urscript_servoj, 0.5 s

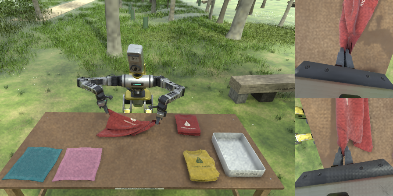R joints 112 62 -96 106 -67 89 -44, 415 -239 889, 1 25 -97, 100 -1 1, 7. L joints 100 31 -85 68 -78 96 -62, 547 165 886, 0 -18 -98, -98 18 -4, 4. Torso joints 226. Base. Camera 1615 49 1803, -84 3 -54, 2 100 2
servoj([1.9522, 1.0785, -1.6770, 1.8442, -1.1629, 1.5587, -0.7764]) # right
rq_move(239) # right
servoj([1.7475, 0.5391, -1.4886, 1.1794, -1.3531, 1.6744, -1.0761]) # left
rq_move(247) # left
set_torso([0.226])
set_base([0.000, 0.000, 0.0000])

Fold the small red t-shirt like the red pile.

servoj([2.0399, 1.0661, -1.5599, 1.7734, -1.0430, 1.6328, -0.7527]) # right
rq_move(238) # right
servoj([1.8415, 0.7029, -1.3800, 1.3301, -1.2423, 1.7342, -0.9389]) # left
rq_move(255) # left
